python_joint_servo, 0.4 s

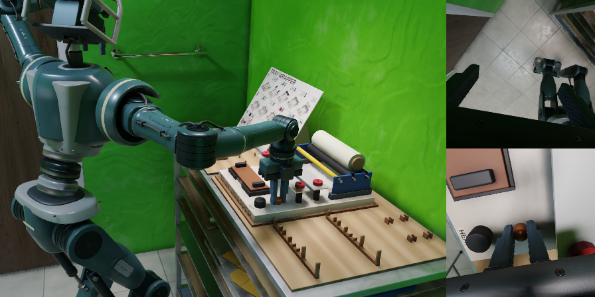R joints 82 107 -87 106 -89 85 -64, 278 -557 52, 0 0 -100, 89 -46 0, 18. L joints 2 134 10 95 135 -96 10, 357 412 328, 0 0 -100, 0 -100 0, 110. Torso joints 358. Base. Camera -660 -1153 640, 70 60 -37, 66 -75 3
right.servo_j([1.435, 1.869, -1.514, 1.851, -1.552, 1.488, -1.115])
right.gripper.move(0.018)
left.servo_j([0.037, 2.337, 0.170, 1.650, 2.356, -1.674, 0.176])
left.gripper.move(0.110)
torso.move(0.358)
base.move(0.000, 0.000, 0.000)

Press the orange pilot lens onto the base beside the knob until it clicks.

right.servo_j([1.436, 1.869, -1.512, 1.850, -1.551, 1.491, -1.115])
right.gripper.move(0.029)
left.servo_j([0.037, 2.336, 0.169, 1.653, 2.355, -1.672, 0.177])
